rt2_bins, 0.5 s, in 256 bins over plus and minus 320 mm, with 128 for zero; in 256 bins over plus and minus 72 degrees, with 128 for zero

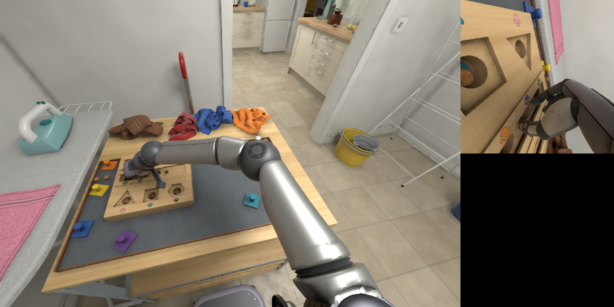R 555 222 901, 46 3 -89, -2 100 2, 19, tips 13 18 105, 13 61 105, 5 36 62, -8 34 55. Base. Head -12 47. Camera 129 -18 1400, 67 -15 -73, -21 -98 0

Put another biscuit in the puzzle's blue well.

0 130 114 147 130 130 118 195 128 128 128 128 128 128 128 128 128 128 128 128 128 128 128 128 128
